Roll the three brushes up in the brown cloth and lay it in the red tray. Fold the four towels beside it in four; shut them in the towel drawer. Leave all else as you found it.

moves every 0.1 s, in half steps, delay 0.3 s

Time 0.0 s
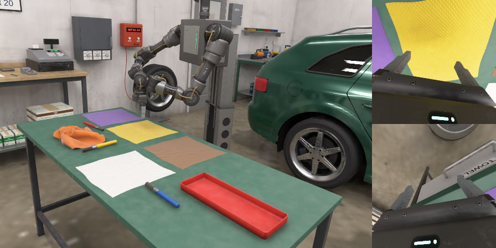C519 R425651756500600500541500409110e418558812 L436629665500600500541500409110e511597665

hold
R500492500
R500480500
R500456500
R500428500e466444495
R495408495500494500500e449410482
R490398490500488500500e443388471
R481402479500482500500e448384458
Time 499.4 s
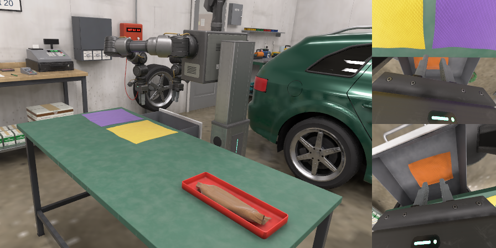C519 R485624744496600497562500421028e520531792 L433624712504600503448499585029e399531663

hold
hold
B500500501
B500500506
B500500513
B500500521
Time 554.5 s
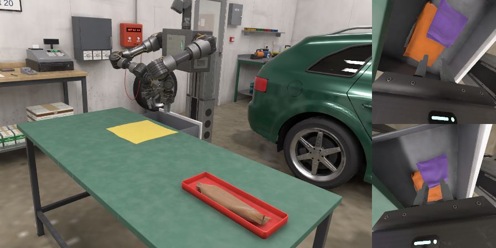C519 R444645768522597503567483572029e375564785 L474644735497599517546487588029e468560664

R500500500500498500500 B500500557
B500500543
R500500500500500500500 B500500527
hold
R498500502 L497500503
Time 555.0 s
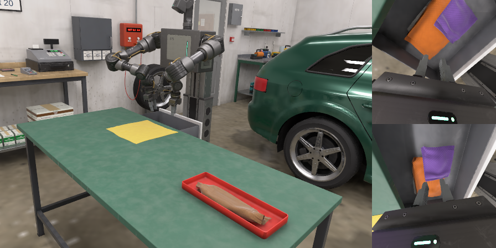C519 R449645754521597508550482585029e376564760 L485644728493599516527487595029e490560658

hold
hold
hold
hold
R500498498 L499498496500496500500
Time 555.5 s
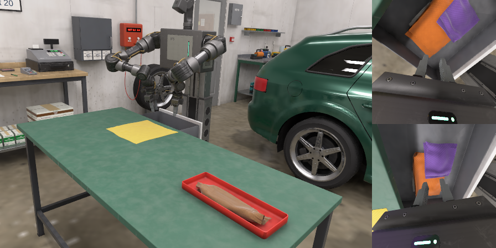C519 R450645751521597509546482587029e377564753 L487644727493599515522487597029e496560657

R497496497 L498494490500492498500
R497494495500502500500 L498490480498482498500
R498492490498502502500 L495486468497474497500
R497488484498504502500 L495482458495466497500
R496484480498504502500 L494478454495462495500
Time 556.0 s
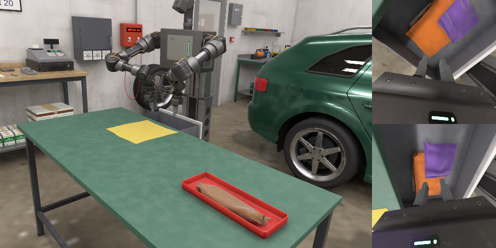C519 R450645751521597509546482587029e377564754 L487643726493599515520486597029e496560657

R493480479498506502500e498470482 L496478452495458495500
R493480477498504502500e501464477 L494478452495458495500
R493480475498504502500e503460475 L496480452495458495500
R493482475499504504500e503462475 L496482452495458495500
R493482475499506504500 L498484453495458495500
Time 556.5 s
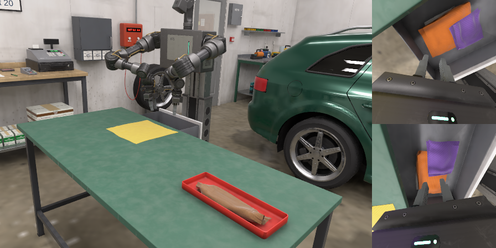C519 R449642747519598507549484586029e377560751 L485639717492599510492490599029e498553652

R492482473498506502500 L498484453495460495500
R492484473498506502500 L499488455495460495500
R492486471498506502500 L497490456493458495500
R494488471499506504500 L499492455493458495500
R494488471499506504500 L500494455495458497500
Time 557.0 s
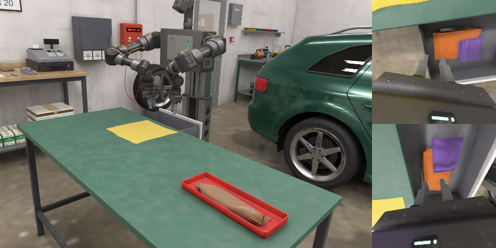C519 R447637741517598505553486584029e378552746 L485635705494600503458495591029e501545648

R496490470499506504500 L501498457500458498500
R493492469498506502500 L501500459502458498500e534486478
R493496467497506503500 L501500459502458500500
R493498467497506505500 L501500459502458500500
R495500468499506504500 L499500459502458500500
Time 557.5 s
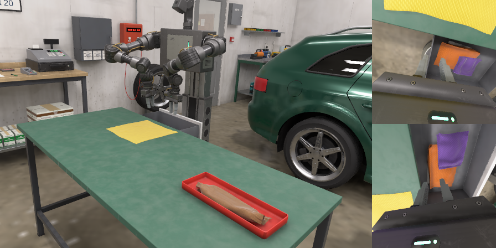C519 R445634734514599503558489581029e379547743 L484633695497600498429499570029e506540644

R497498468499506504500 L501500459502458500500
R495500468498506502500 L502500461502458502500
R495500468497506503500 L502500461502458502500
R495502468498506502500 L502502461502458500500
R497502468498506502500 L502502463502458500500
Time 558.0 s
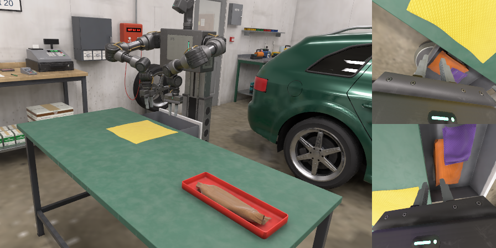C519 R443634725511599501562492578029e381545740 L484633684499600499407499538029e517538638

R497502468498506502500 L502502463502458500500
R497502468497506505500 L502502463502458502500
R497502468 L502504463502458500500e530494489
R497504468498504502500 L504504462502458500500
R498506470498506502500 L504506462502458500500
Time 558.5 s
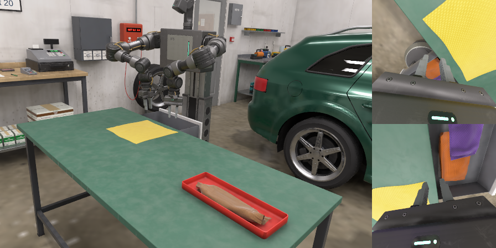C519 R442634718509600499566494575029e383545737 L485634674498600501400498503029e526538635

R498506470498506502500e515496486 L502506463502458502500
R500506469499504504500e517494484 L504506462502458502500
R499506467499504504500e517494484 L505506464502458500500
R500508469498504502500 L507508466504458499500
R498508474498504502500 L505510466504460499500
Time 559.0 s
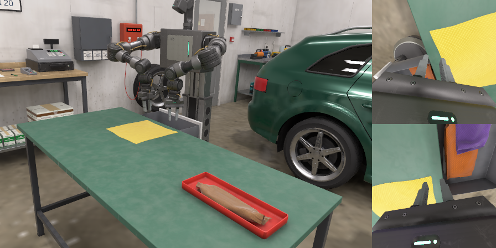C519 R442635710506600498570497572029e387544734 L485635665497600502405498468029e533538634

R498508480498504502500 L505508468502462500500
R501506484498504502500 L505508474500468500500
R501504487 L504506481500476500500
R501502494 L501504487500486500500
hold
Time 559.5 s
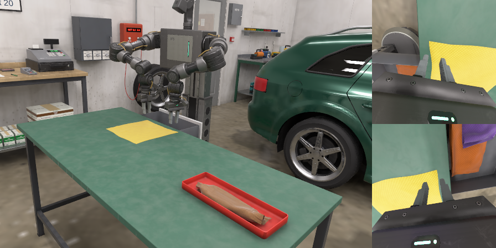C519 R441637704504600497572499570029e389544732 L487637658497600504420500441029e538539633

L500500500500498500500
R500500500
hold
hold
hold
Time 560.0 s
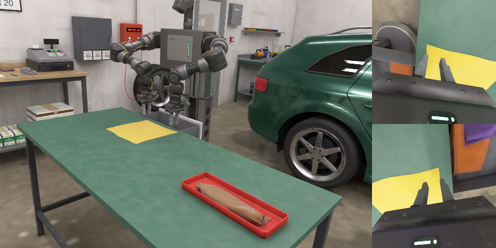C519 R442638702504600497572500569029e390545731 L487638655497600504427500431029e540540633

R498504500 L500504500
R496508501 L502508502
R497518503 L505518503
R497526503 L507526503
R497536503 L509536502
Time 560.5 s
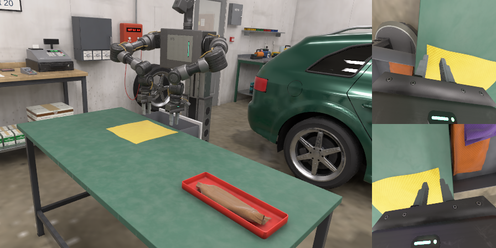C519 R442638702503600497572500569029e390545731 L487638655497600504427500431029e540540633

R496540501 L507540503
R498540502 L505540503
R500534502 L500534502e495514503
R500524500 L500524500e497510503
R500516500498500500497 L498514498500500500497e498508502
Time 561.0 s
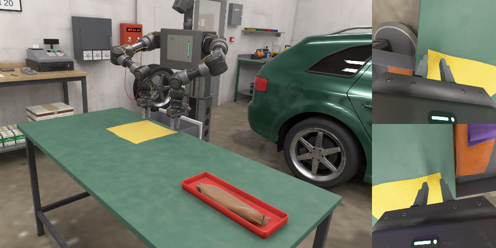C519 R441646703503600497572500569029e391550732 L489646655497600504427500431029e540545634

Le500508502
R500504500500500500497 L500506498500500500497
R498504498
R497504497500500500497 L500504498500500500497
R495504497 L497504497
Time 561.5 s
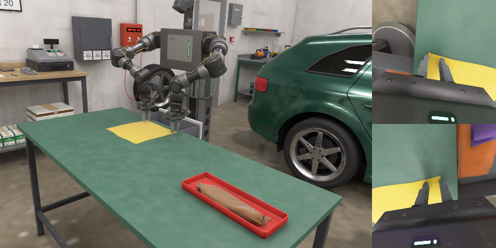C519 R441650703503600496572501569024e392554733 L488650655497600503427500431024e539548635

R498504498500500500497 L498504498502500500497
R496504499 L497504497
R498504498500500500497 L500504498500500500497
R495504497 L497504497
R495504497500500500497 L500504498500500500497
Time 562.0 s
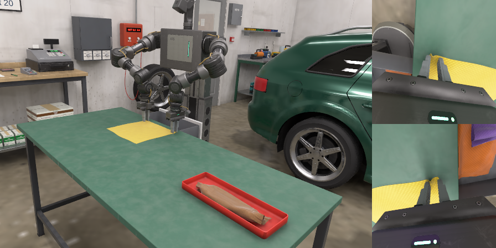C519 R440650702503600496572500569019e392553733 L488650655497600504427500431018e539548635

R495504497 L497504497
R495504497502500500497 L497504495502500500497
R495504497
R495504497500500500497 L499504496500500500497
L500504498
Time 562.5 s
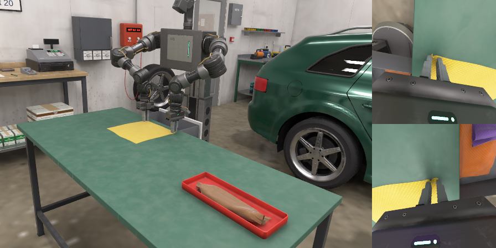C519 R440650702503600496572500569011e391553733 L488650654496600504427500431010e539548635

hold
hold
R498504500500500500497
R498502500500500500506
R498502500500500500506 L500502500
R498500500 L502500500
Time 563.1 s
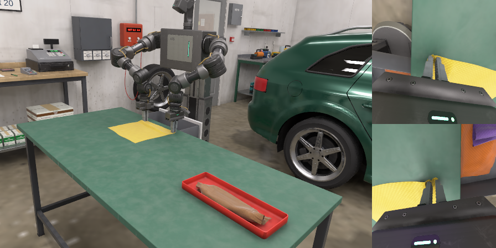C519 R439650701504600496572500569007e391553733 L487650654496600504427500432007e539548635

R498498500502502500506
L502498498500498500497
R498496502 L502496500
R500492502 L502492500502500498500
R500482502502500498506 L502484500
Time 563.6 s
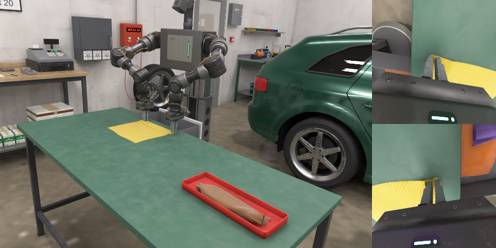C519 R439649701504600496572500569007e391553733 L487649654496600504427500432007e539548635

R500474502505500495506 L502474500503500495500
R503462505509500492506 L503462503507500492500
R508454509510500490500 L506454507512500487500e483464496
R510450510512500487500 L508450509514500487500e483462496
R513450512514498487500 L510450510514500487500e489464496
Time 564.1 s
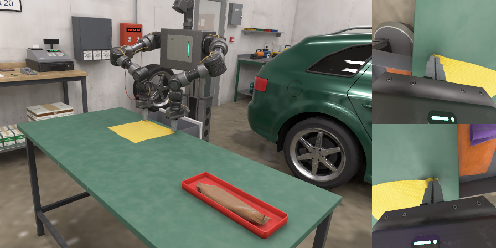C519 R439646701505600497573498569002e390551734 L487646654498600505427502431002e539546634

R516452515514498487500 L515450513514500487500e489468496
R517450515514500487500 L516452515513500485500e489470498
R518452519514500487500e492470500 L518452517511500485500e485460497
R518452519514500487500e493460497 L518452519512500487500e485454497
R521456522512500489500e497460495 L521454520512500487500e492454500
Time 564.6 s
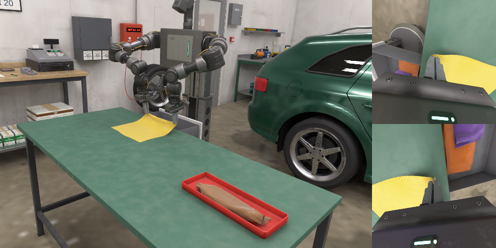C519 R442634704516598508571483568002e387544734 L490634656509598516429517432002e536536633

R524458524510500490500e496466499 L524456524510500490500e499458496
R528462527508500490500e496476501 L526460525508500490500e502458500
R528464527508500490500e495488503 L528464527509500492500e504464501
R526470525507500492500e497492503 L524470524509500492500
R521476520507500494500 L520476518507500492500
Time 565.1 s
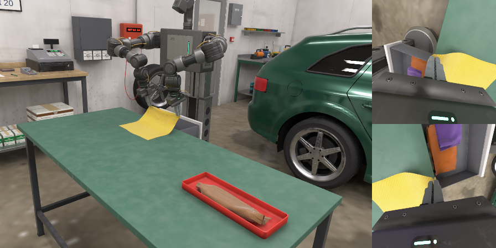C519 R447624709524596516569471566002e386536733 L494624661518596524431529434002e534528633

R515486513 L515486513
R510490508503500497500 L510492508503500497500
L505496505
R500498502
hold
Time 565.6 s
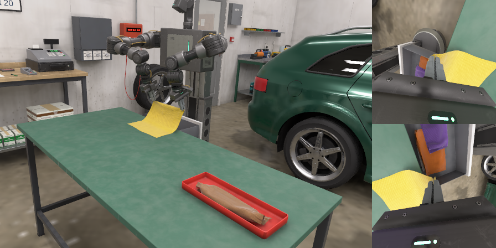C519 R453617714530593521568464564002e385534734 L500617666523593529433537436002e535522633

hold
R495504497 L495504497
R490508492 L490508492
R480514484 L480514484
R473520477 L473520477
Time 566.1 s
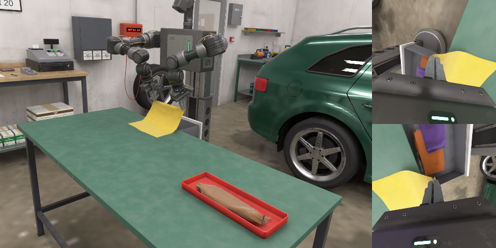C519 R453616714531593522567463564002e385534734 L500616666523593530433538436002e535522633

R465526473 L467526470
R463528469 L462528467
R462528467 L460528466
R462528467 L460528468
R462528467500500500500 L460528466
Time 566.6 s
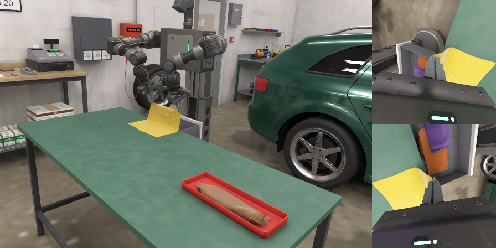C519 R448620710531593522567462564002e385535734 L495620662524592530433538436002e531524633

R460528466 L462528465
R460528468 L462528465
R462528467 L462528467
R465530469500500500500 L462530467
R465532469 L465532469500500498500
